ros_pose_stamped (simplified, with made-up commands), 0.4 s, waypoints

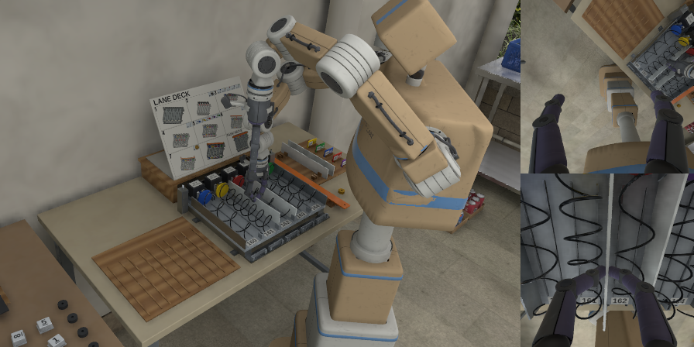R 366 -243 94, -2 -3 -100, -71 -70 3, 0, tips 0 -8 145, 0 7 146. L 393 112 495, 0 0 -100, 0 -100 0, 126, tips 0 75 146, 0 -74 147. Base. Camera 410 1135 1105, -3 -83 -55, -100 -2 9
right_pose: {position: {x: 0.3656, y: -0.2435, z: 0.0939}, orientation: {x: 0.922, y: -0.387, z: -0.002, w: 0.017}}
right_gripper: {position: 0.0000}
right_thumb: {thumb_x: 0.0000, thumb_y: -0.0080, thumb_z: 0.1449}
right_index: {index_x: 0.0000, index_y: 0.0067, index_z: 0.1457}
left_pose: {position: {x: 0.3935, y: 0.1121, z: 0.4952}, orientation: {x: -1.000, y: 0.000, z: 0.000, w: 0.001}}
left_gripper: {position: 0.1261}
left_thumb: {thumb_x: 0.0000, thumb_y: 0.0746, thumb_z: 0.1460}
left_index: {index_x: 0.0000, index_y: -0.0740, index_z: 0.1466}
base: {forward: 0.0000, left: 0.0000, turn_left: 0.000}

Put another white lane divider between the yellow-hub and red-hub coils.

right_pose: {position: {x: 0.3642, y: -0.2461, z: 0.0924}, orientation: {x: 0.922, y: -0.387, z: -0.001, w: 0.017}}
right_thumb: {thumb_x: 0.0000, thumb_y: 0.0049, thumb_z: 0.1386}
right_index: {index_x: 0.0000, index_y: -0.0143, index_z: 0.1347}
left_pose: {position: {x: 0.3938, y: 0.1121, z: 0.4950}, orientation: {x: -1.000, y: 0.000, z: 0.001, w: 0.000}}
